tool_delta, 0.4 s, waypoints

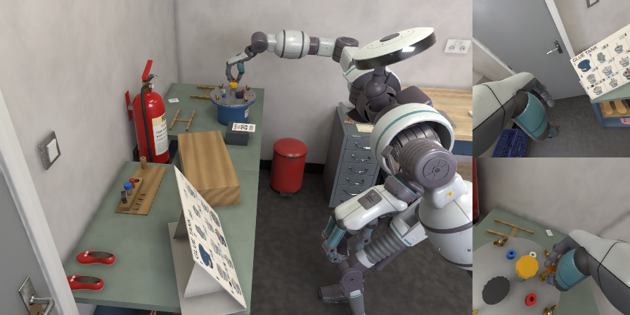R 15 795 1938, -2 100 0, -90 -1 43, 7, tips 20 45 153, 35 74 154, 8 71 153. L 264 624 578, 0 100 0, 95 0 33, 40, tips 21 -27 153, 30 -88 155, 6 -88 154. Base. Camera 1006, 2 56 83, 100 -3 0

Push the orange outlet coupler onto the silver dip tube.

R500501517501500500493t506537483i495482493m499484492 L503499499500500500501t500500500i500500500 B500500500
